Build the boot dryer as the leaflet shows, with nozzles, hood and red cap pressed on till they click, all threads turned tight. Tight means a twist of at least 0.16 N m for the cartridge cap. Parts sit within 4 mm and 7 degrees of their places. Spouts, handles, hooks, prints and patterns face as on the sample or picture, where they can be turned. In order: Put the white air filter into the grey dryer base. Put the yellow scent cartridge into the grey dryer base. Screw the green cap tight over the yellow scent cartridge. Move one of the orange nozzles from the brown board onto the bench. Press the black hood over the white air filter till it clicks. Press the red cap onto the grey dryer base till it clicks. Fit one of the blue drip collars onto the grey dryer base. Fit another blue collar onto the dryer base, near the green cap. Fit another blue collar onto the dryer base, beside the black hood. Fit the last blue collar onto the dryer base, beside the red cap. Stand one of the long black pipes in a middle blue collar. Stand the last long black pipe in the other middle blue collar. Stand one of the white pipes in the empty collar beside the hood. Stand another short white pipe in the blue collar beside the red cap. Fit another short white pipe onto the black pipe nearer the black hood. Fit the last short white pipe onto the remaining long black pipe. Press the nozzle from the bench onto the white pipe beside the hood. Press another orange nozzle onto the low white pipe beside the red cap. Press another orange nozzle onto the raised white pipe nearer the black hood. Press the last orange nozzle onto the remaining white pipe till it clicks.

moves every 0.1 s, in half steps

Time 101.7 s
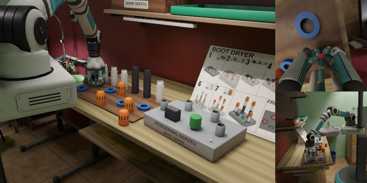C522 R444617575500600500550500586019t500483648i517494648m511515648r490514648l485495648e435494493

R500498497t500520487i476508483m483478482r516477481l524508482
R498490499t500530479i464512469m476468468r523467467l536511467
R498484499t500531477i462513465m475465463r525466463l538512464
R500488497i463513466
Rt500529478i464513467l537510466
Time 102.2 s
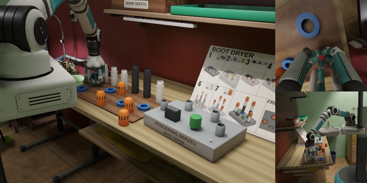C522 R444615575500600500550500586014t500487646i515494645m510514646r491512646l487497645e435493492

R500498497l537509466
hold
R501496496
R509490482i465515467
R518484463
R533476440501502498500
